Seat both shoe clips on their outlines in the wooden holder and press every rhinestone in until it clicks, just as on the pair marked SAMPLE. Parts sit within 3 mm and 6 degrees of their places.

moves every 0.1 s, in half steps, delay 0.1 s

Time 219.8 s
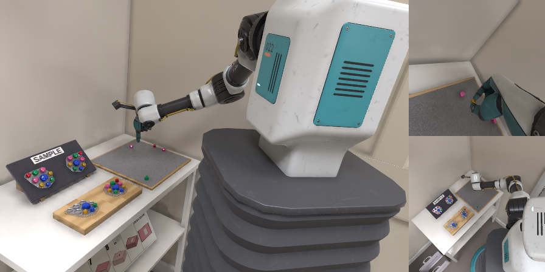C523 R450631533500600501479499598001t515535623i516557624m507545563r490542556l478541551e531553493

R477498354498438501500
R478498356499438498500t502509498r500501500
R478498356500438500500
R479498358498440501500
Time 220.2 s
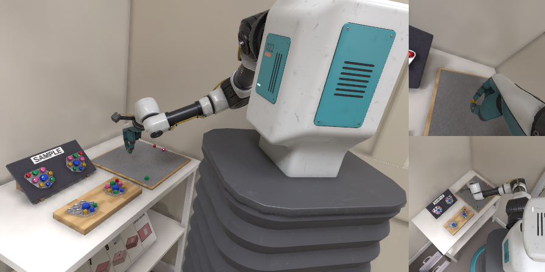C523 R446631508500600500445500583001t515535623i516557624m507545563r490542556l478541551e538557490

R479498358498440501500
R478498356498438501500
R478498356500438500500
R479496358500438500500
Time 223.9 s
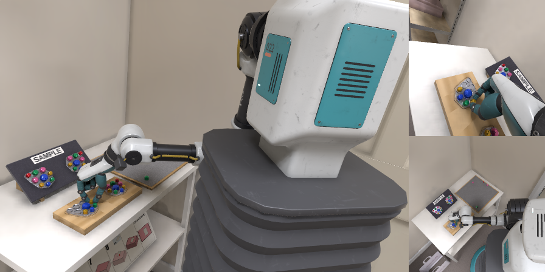C523 R436638433500600500401500485000t516536624i517558625m507545563r490543556l478541551e539587445

hold
Rt500505498i500495498
Rt500501500i500501500
Rt500498500i500502500
Rt500496500i500505500
Rt500494500i499507500m500500502r500499502l500499502
Ri498508501m500497504r500500504l500499504
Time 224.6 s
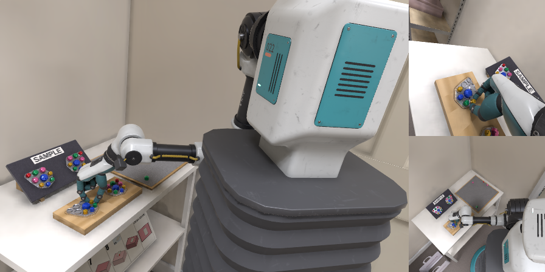C523 R436638433500600500401500485004t516532624i517559624m507545563r490543556l478541551e539587445

Ri498509501m500499507r500499504l500499503
Ri498510502m500500504l501499505
Ri498510502m500500503r500497504
R497498499t499500500i497511502m499500502r500498504l501499504
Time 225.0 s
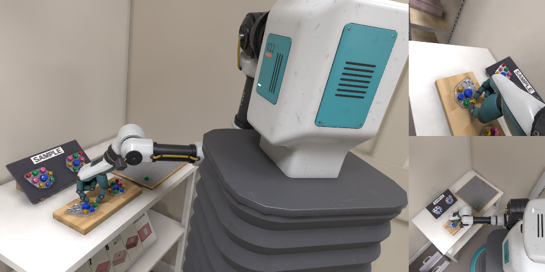C523 R436638433500600500401500485009t516529624i516561624m507543569r490542561l478539557e539587445

Ri497512502r500499504l500500502
Rm500500502
Ri500501500m500500502
R499494498t500498500i501497500m500500502r500500501
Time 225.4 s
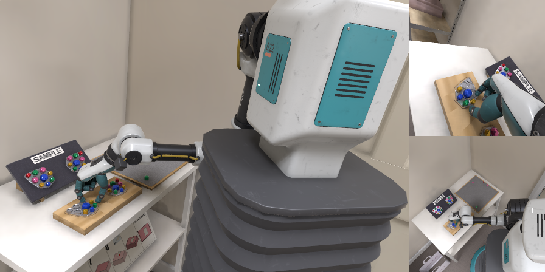C523 R436638433500600500401500485014t515529624i514571626m506543571r490540565l478539559e539587445

R501478497i501497500m500500502
R502464499i500497500m500500502
R502464510m500501502
R502474528500502500500
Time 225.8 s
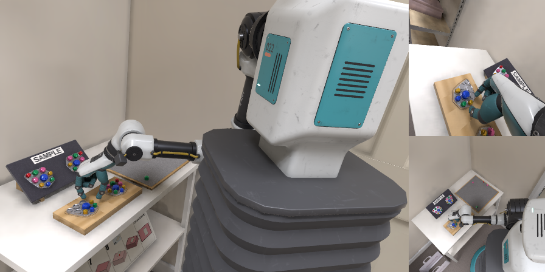C523 R436633434500600500401500485014t515527624i515568626m506543573r490540566l478539559e539586446

R504484553500504500500
R504492577500506500500
R508498604500508500500
R510498623500510500500
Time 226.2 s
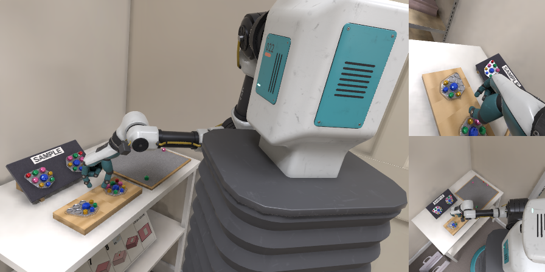C523 R437631446500600500401500489014t515527624i515568626m506544574r490540566l478539559e540582458

R510496634500510500500
R510496638500510500500
R511498640500510500500
R511498640501510502500
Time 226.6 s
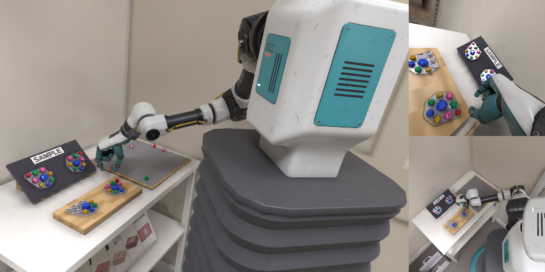C523 R439631473500600499400500495014t515527624i515568626m506544574r490540566l478539559e540564484

R509496641501510502500
R509496641502512499500
R510496643502512499500
R510496638502510499500
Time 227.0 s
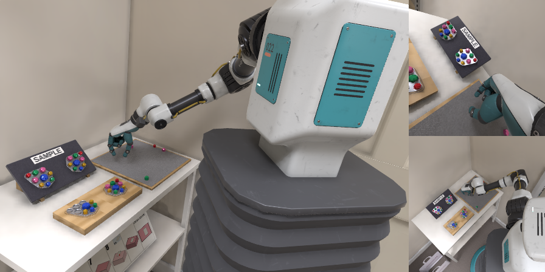C523 R440631502500600499400500503014t515527624i515568626m506544574r490540566l478539559e535544499

R510496627501510502500
R511496616502510499500
R510498599502508499500
R509502582502506499500
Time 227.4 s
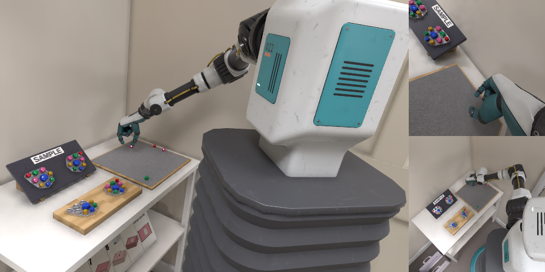C523 R442631527500600500400500509014t515527624i515568626m506544574r490540566l478539559e529538501

R505508559500504500500
R503516536
R502518519500502500500
R503520507
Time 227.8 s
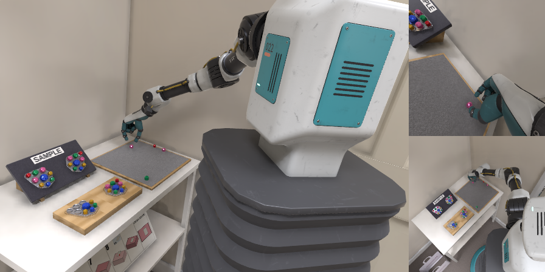C523 R442634539500600499401500512014t515527624i515568626m506544574r490540566l478539559e524543499

R503512501
R501504497
hold
hold
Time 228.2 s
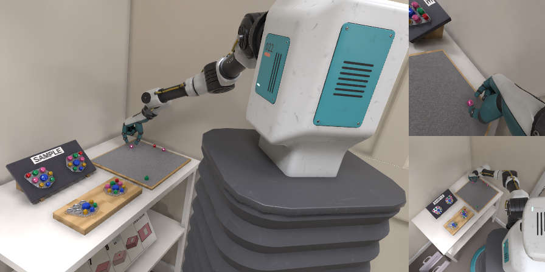C523 R443637540500600499401500512014t515527624i515568626m506544574r490540566l478539559e521547496

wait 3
R504492494
R503492492
hold
hold
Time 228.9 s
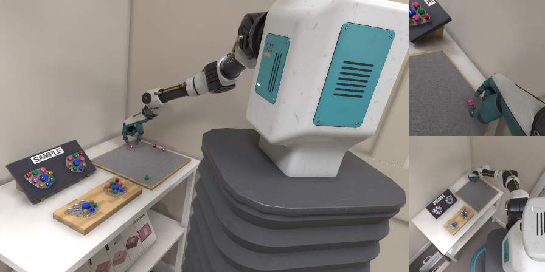C523 R443637540500600500401500512014t515527624i515568626m506544574r490540566l478539559e522546496

hold
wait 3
R501504497
R500514496
R499518494
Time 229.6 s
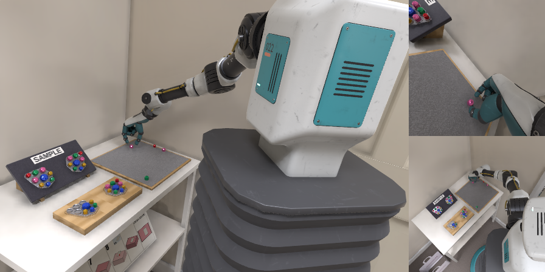C523 R443638540500600500401500512014t515527624i515568626m506544574r490540566l478539559e521547496

R500512496502500499500
R500504496
hold
hold
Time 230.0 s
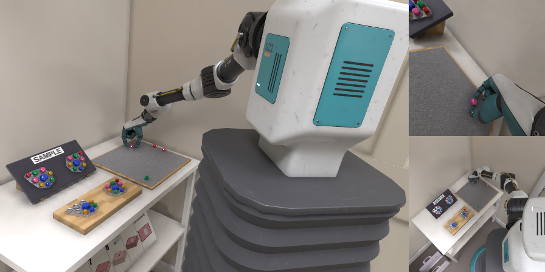C523 R442641540500600500401500513014t515527624i515568626m506544574r490540566l478539559e519550493

hold
Rt500504500i500493500
hold
Rt500504500i501493499
Rt500504500i501493499
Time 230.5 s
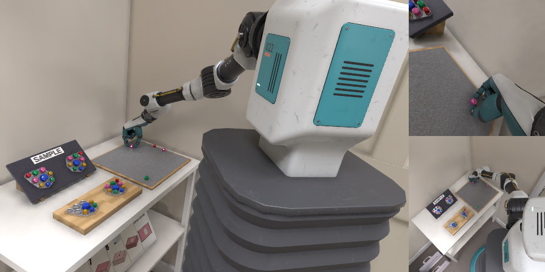C523 R443641540500600500401500512008t515530624i515562626m506544574r490540566l478539559e518551493

Ri501494500
Rt500501500i500499500
Rt501505498i501495498m500500499r500500499l501500499
Rt501510497i501491496m500500497r500500497l501500497
Rt501511497i502490496
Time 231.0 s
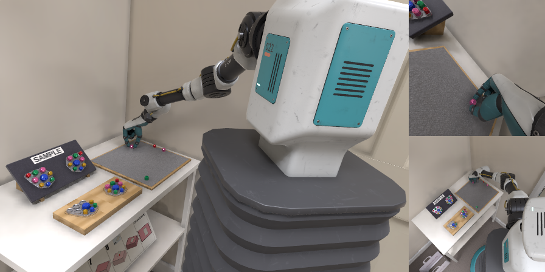C523 R443641540500600500401500512005t515531624i516559626m506544574r490540566l479539559e518551493

Rt501511497i502490496m500500497r500500497l501500497
R502494495m500500497r500500497l501500498
Rt501511497i501490497m500500497l500500498
Rm500500497r500500497l500500498
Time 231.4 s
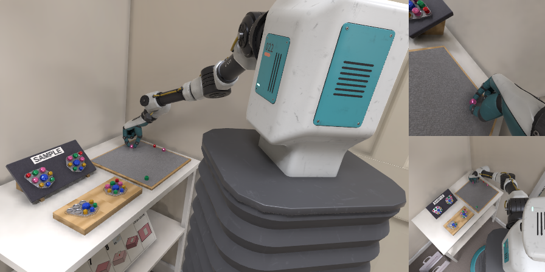C523 R443641540500600500401500512004t515532624i516558625m507544570r490540562l479539556e519551493

hold
R501486497m500500497r500501497l500501498
R500476496
R499468489500498500500m500500497l500501498
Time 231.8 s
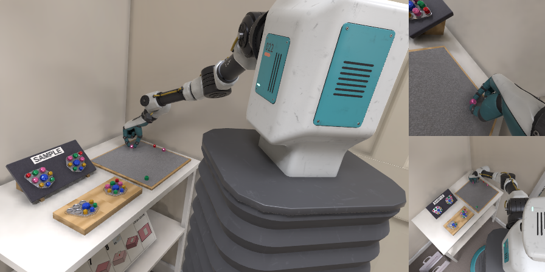C523 R443641540500600500401500512004t515532624i516558625m507544567r490540559l479540553e519550493

R501466482500496500500
R499464470500492500500m500500497r500501499l500501499
R495466456500488500500
R491470427500480500500
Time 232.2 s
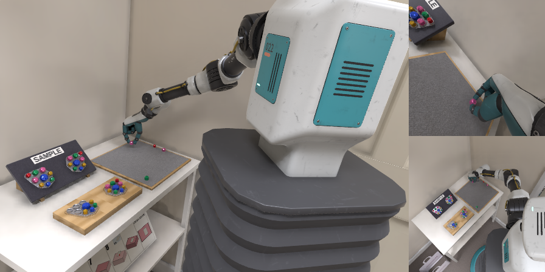C523 R442636539500600500401500511004t515532624i516558625m507544565r490540557l478541552e523544498

R488476398500472500500m500501499r499501499
R485484371500462500500
R484492358500458500500
R480496351500456500500
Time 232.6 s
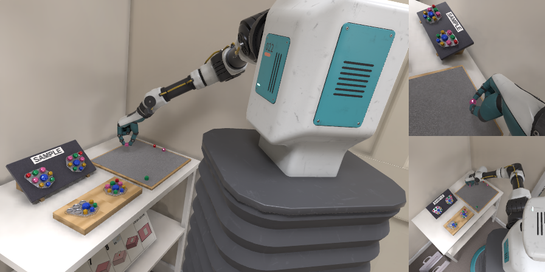C523 R440631520500600500400500491004t515532624i516558625m507545562r490542556l478541551e527536502

R482496350499456498500
R481496353500456500500
R481496353498456501500
R482496354498458501500
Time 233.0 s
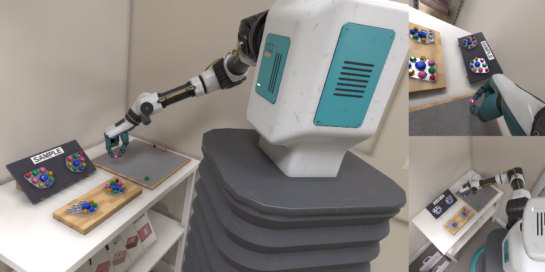C523 R437631491500600501408500462004t515532624i516558625m507545562r490542556l478541551e529544498

R479496353499456498500
R481498353499456498500
R480496355500456500500
R482496365500460500500
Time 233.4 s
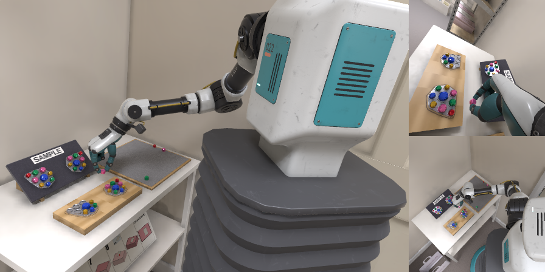C523 R433631462500600500423500436004t515532624i516558625m507545562r490542556l478541551e527562485

R485496380500464500500
R486498403500472500500
R491500427500478500500
R495508456499486498500
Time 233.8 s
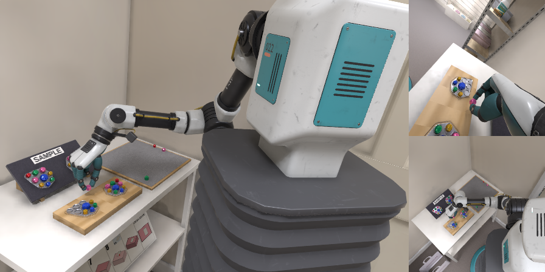C523 R430631438500600501442500419004t515532624i516558625m507545562r490542556l478541551e521577466

R499514474499492498500
R501522488
R500522496
R501516497
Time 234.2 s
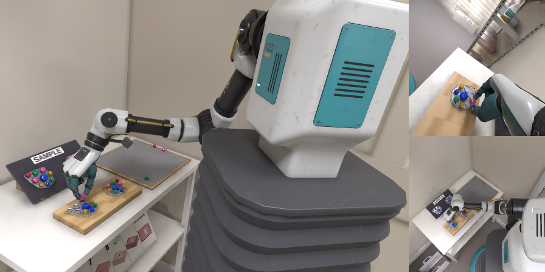C523 R429634432500600500447501415004t515532624i516558625m507545562r490542556l478541551e519580459

hold
hold
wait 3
R499498503
hold
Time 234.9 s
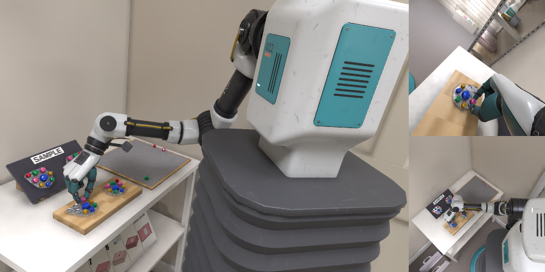C523 R430636432500600500447500415004t515532624i516558625m507545562r490542556l478541551e519580458

hold
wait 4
R501500497
R501502497
R499504498
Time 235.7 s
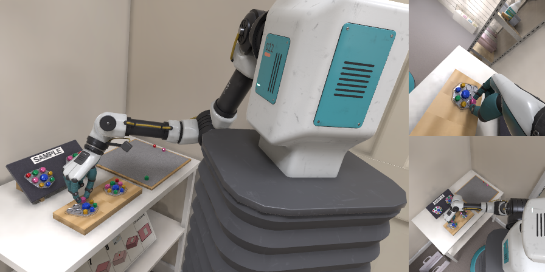C523 R429636432500600500447500415004t515532624i516558625m507545562r490542556l478541551e518580458

R499502498
R501502497
hold
hold
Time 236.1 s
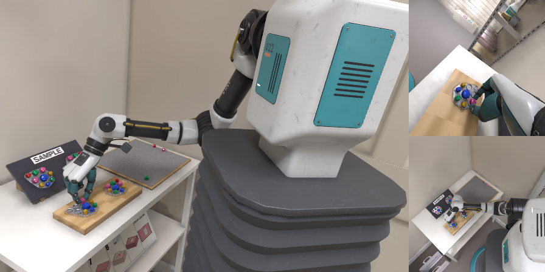C523 R429637432500600500447500415004t515532624i516558625m507545562r490542556l478541551e518580458

hold
R502500499500500500500
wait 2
Rt501506499i501495499
Rt501500500i500499500
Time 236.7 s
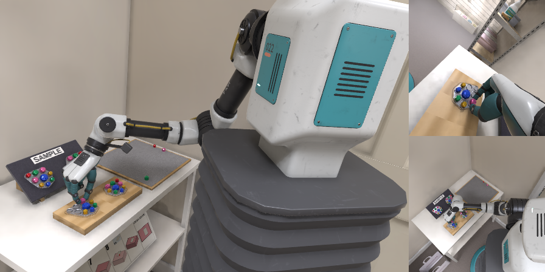C523 R429637432500600500447500415004t515532624i516558625m507545562r490542556l478541551e518580458

Rt500498500i500502500
Rt500496500i500504500
Rt499494500i499509500m500500502r500499502l500499501
Rt500495500i499510500m500497504r501497503l500499504
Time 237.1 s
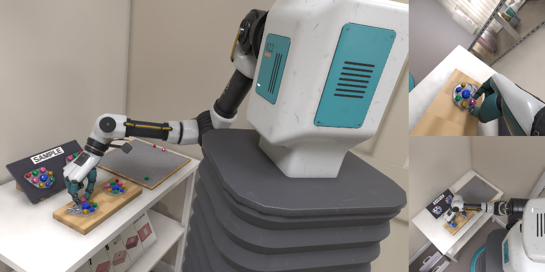C523 R429637432500600500447500415009t515528624i516560625m507545562r490542556l478541551e518580458

Rt500499500i499509500m500499505r500499506l500499503
Ri499506500m499499508r500500504l501499505
Ri500501500r500500503l501499504
Ri500499500m500500502r500500502l501499504
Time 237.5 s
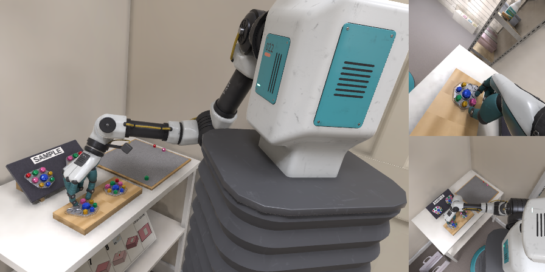C523 R429638432500600500447500415016t515526624i515570625m506543570r490540562l478540556e518580458

Rm500500502r500500502l500500502
Ri500498500m500500502r500500502
Ri500498500r500500502l500500501
R501494497m500501502r500500502
R501480497
R503464501
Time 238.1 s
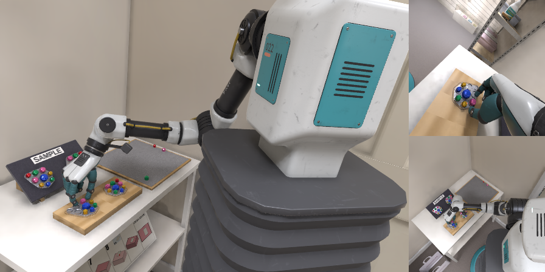C523 R429637432500600500447500415014t515526624i515568625m506543573r490540565l478539559e518580458

R505466511500508500500
R511478524500518500500
R523490545500532500500
R533496567500548500500
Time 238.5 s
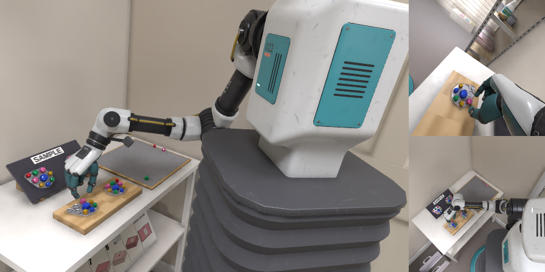C523 R430632434500600500443500418014t515526624i515568625m506544574r490540566l478539560e521579462

R543498590500564500500
R547498604501574502500
R549496603501574502500
R545498594500570500500
